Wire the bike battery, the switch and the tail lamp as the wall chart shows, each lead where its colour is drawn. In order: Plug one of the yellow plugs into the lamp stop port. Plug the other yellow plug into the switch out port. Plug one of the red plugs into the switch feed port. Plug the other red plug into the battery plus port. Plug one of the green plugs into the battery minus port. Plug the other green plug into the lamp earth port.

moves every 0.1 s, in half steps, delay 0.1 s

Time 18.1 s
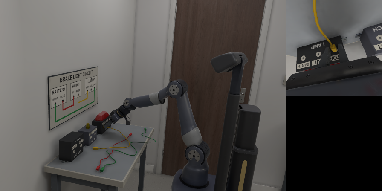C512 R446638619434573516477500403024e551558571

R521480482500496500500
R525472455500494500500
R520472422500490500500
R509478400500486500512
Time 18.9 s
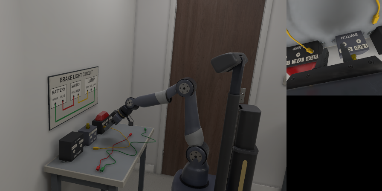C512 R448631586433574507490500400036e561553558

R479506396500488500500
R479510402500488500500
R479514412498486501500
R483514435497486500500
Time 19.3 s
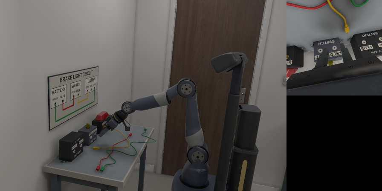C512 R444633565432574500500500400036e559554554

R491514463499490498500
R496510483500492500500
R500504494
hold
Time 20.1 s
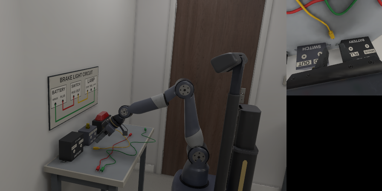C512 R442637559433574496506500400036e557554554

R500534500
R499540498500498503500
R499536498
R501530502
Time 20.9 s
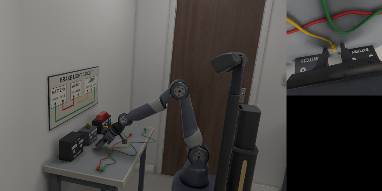C512 R442648559432573496506500400036e551556555

hold
R502498499500500500464
hold
hold
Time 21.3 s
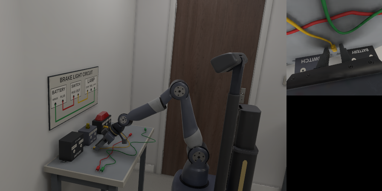C512 R442647559432573496506500400021e551556554

hold
hold
hold
R501490504500502500500
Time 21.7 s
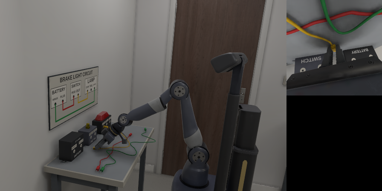C512 R442647559432573496506500400012e551556554

R505472509500504500500
R512456524500510500500
R521448548500518500500
R528454569500522500500
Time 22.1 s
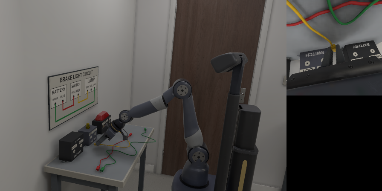C512 R444640564432573501499500400012e557554555

R527468583500522500500
R520488584500522500500
R505502575500522500500
R494508558500518500500
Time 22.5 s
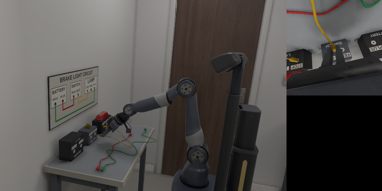C512 R448636582433573512482499402012e560553557

R488510532500512500500
R489506512
R494502502501502502500
hold
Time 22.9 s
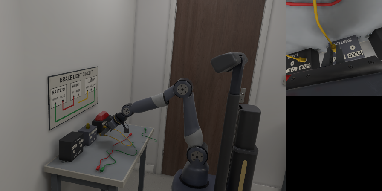C512 R445637586434573515477499403012e557554558

hold
hold
R491500502
R483500504
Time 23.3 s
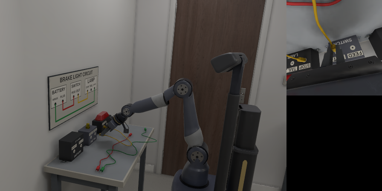C512 R445638586433573516477500403012e556555558

R481500503
R487498503
R490500504
R490500504
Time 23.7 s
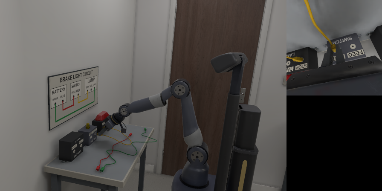C512 R441638587434573516477500403012e553556559

R490498504
R489498502
R487500503
R485500505
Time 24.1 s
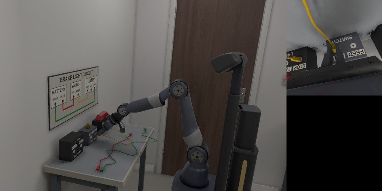C512 R439638587434574515477500403012e551556559

R483500504
R480500504501500504500
R478500506502500506500
R478500506502500506500
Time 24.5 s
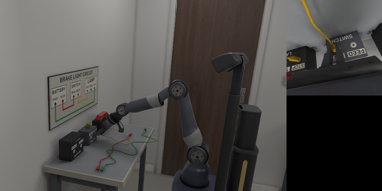C512 R438638587434573516477500403012e550557560

R478500506
hold
hold
R491500502500500503500
R503498500500500500500
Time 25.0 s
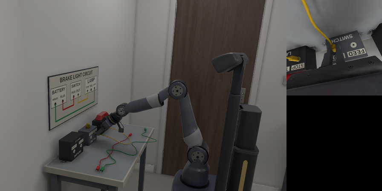C512 R438638587434573516477500403012e550557560

R504498499
hold
hold
R503498500500500500512
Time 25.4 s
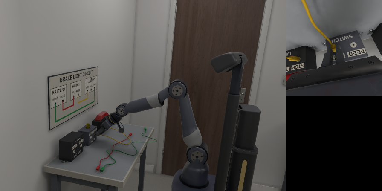C512 R438638587434573516477500403012e550557559

hold
hold
R503500500
R508496501500502500500
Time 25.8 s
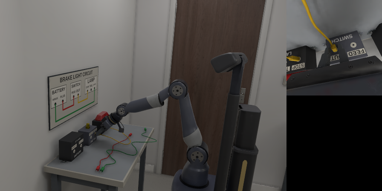C512 R439638587434573516477500403024e551557559

R521486500500506500500
R531480502500514500500
R535482507500524500500
R536486511500532500512
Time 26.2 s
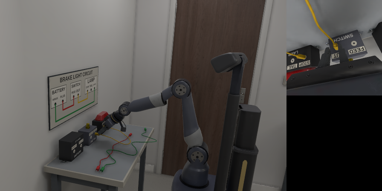C512 R444635588436573522467500406024e556555557

R540486516500536500500
R543488519500538500500
R542488521500538500500
R544492526500536500500
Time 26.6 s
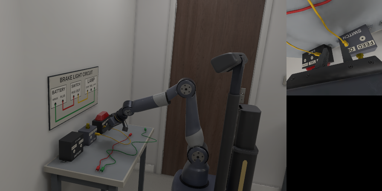C512 R453632592444574539443500418036e561553555

R546492529500536500500
R546494529500536500500
R546496529500536500500
R546496532500536500500
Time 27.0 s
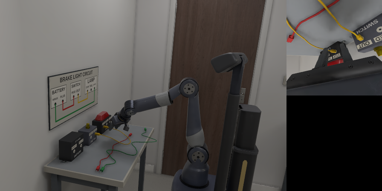C512 R463631598457574552423500436036e564552554

R546498532502536499500
R546500532502536499500
R543502531500536500500
R540502531500536500500
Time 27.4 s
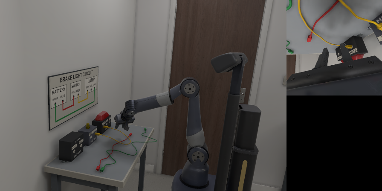C512 R473631605474574562408500462036e564552555

R539504530500536500500
R538504528502536499500
R536506527502534499500
R532506525500536500500
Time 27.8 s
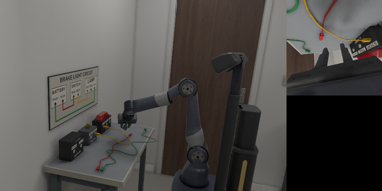C512 R481633611492574567401500487036e561553556

R530506522500536500500
R526508517500536500500
R522508516502536499500
R516506512502534499500
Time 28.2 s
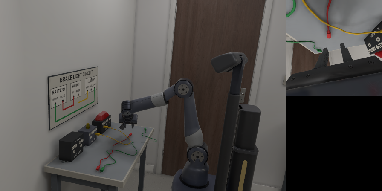C512 R486634615508574567401501512036e555555558

R511508506500528500500
R508506503500522500500
R504504502500516500500
R501502502500508500500
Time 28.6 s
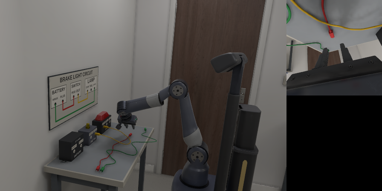C512 R487636616520574564404501529036e550557559

hold
hold
R501510502501500502500
R501522502
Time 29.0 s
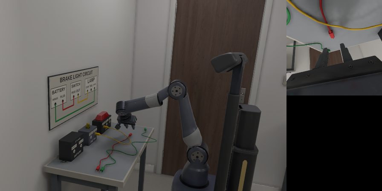C512 R487637616520574565405500530036e549557559

R501534504
R501540504
R501540502
R503532500
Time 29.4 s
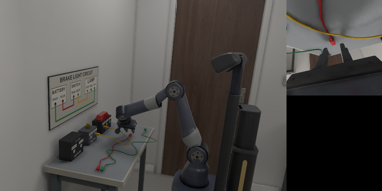C512 R487645616520573565405500530036e546559561

R501520502
R501512502
hold
hold
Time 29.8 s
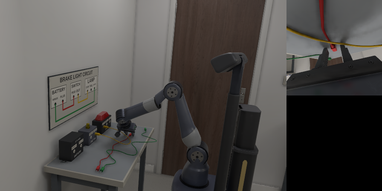C512 R487648617520573565405500530036e544560561

R502500499500502500464
hold
hold
R501498502
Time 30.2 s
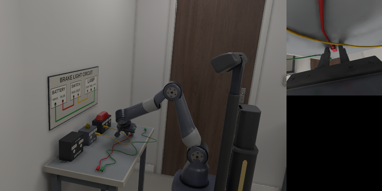C512 R487648616521573565405500531017e544560561

hold
hold
R503498500500498500500
R504488502500494500500
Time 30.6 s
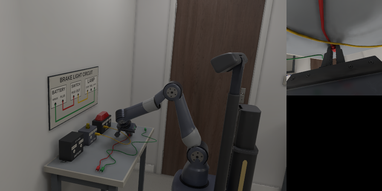C512 R487648616521573565405500530012e544560561

R505474503501488502500
R510468502501478502500
R513470502500468500500
R515472503499464498500
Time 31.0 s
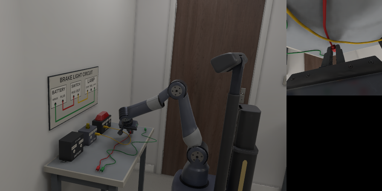C512 R489642617508573568401500511012e553556559

R517472501498462501500
R517474498498462501500
R517474496500464500500
R518476493500464500500
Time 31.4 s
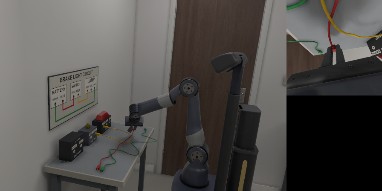C512 R493636617488573567401500484012e568552556

R516478488500464500500
R513480481500464500500
R509480477500464500500
R505482469500462500500
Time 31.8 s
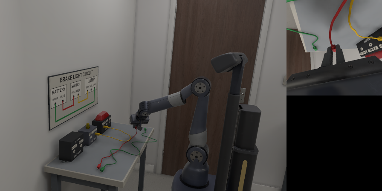C512 R495632613473573563408500460012e582550552

R500484463499462498500
R493486456497464500500
R487490448498464501500
R479494442500464500500
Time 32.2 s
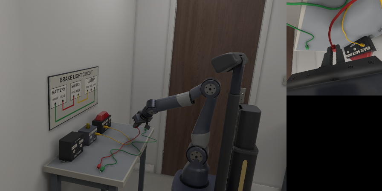C512 R494629603456573553423499437012e592550548

R466494437500462500500
R454500431499462498500
R444504427500464500500
R432508427498466501500
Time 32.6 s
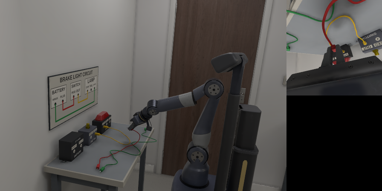C512 R484629589444573540443500418012e592550549

R420510429498466501500
R414514440498470501500
R406518449500472500500
R402520463500474500500
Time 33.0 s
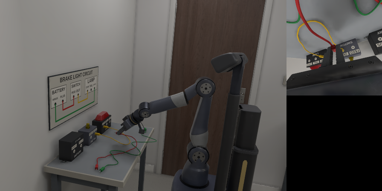C512 R466632575436573526463500407012e578550552

R401522474498478501500
R411522489498484501500
R422520499500488500500
R446514505
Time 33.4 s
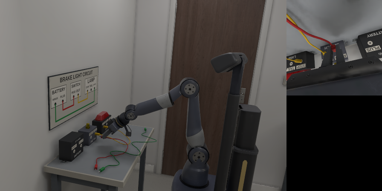C512 R446636571434573517476500403012e559553554

R468508506498498501500
R488502505
hold
hold
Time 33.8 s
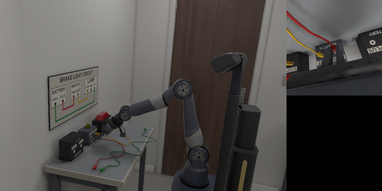C512 R442638572433573516477500403012e555555554

hold
hold
hold
hold
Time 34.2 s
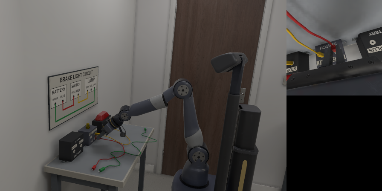C512 R442638572433573516477500403012e555555554

R493500501
R486500502
R484500503502498499500
R487500503
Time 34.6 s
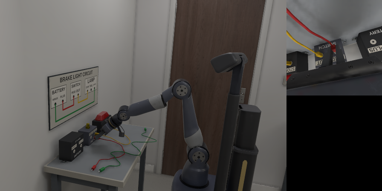C512 R439638572433573516477500403012e553555555

R490500504500500500500
R490498504
R490498504
R489498502
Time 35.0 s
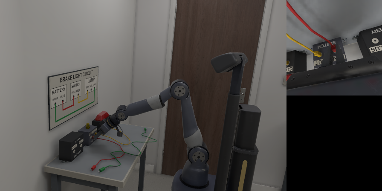C512 R437638573434573516477500403012e551556555

R487498503
R486498502500500503500
R484498503501500504500
R481500503
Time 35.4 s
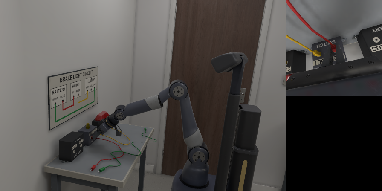C512 R435638573434573516477501403012e549557555

R480500504501498507500
R480500504
hold
hold
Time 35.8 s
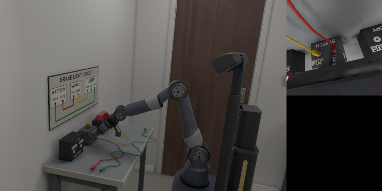C512 R435638574433572516477501403012e549557555

R493498501500500503500
R502498499499500498500
R504498499
R504498499
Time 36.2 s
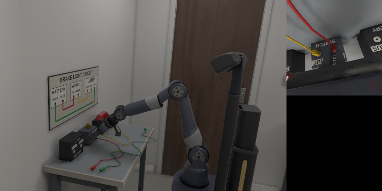C512 R435638574433573516477500403012e549557555

hold
hold
R503498497500500500512
hold
hold
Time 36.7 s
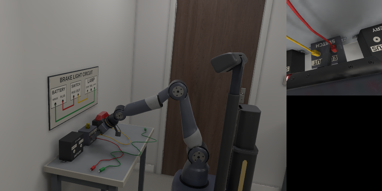C512 R435638573433573516477500403024e550557555

hold
R507494496500498500500
R518486490500494500500
R524480479498484501500
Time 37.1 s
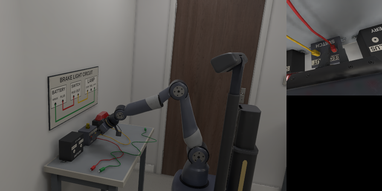C512 R437637572433573515479501402024e552556555

R525480468498472501500
R524482458500464500512
R522486446499462498500
R520488438499462498500
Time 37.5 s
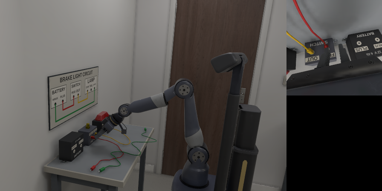C512 R442633563432573498503500400036e558554554

R518490432500460500500
R517492427500460500500
R514496424500462500500
R513496423500462500500
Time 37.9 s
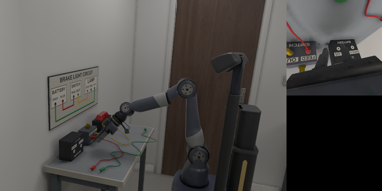C512 R445631545436573477534500406036e560553553

R511498421499460498500
R508500421499460498500
R507502423500462500500
R508504424500462500500
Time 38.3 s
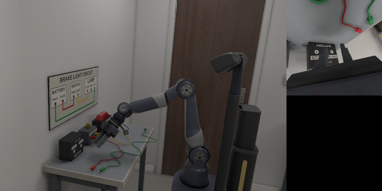C512 R447632530444573461557500418036e557554551

R508504430497462500500
R505506435497462500500
R504506441500462500500
R505508448500460500500
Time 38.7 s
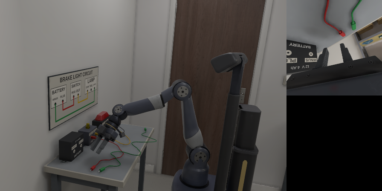C512 R448633514459573446580500440036e551556550

R505510456499460498500
R504510468499464498500
R504508480498468501500
R504506489498476501500
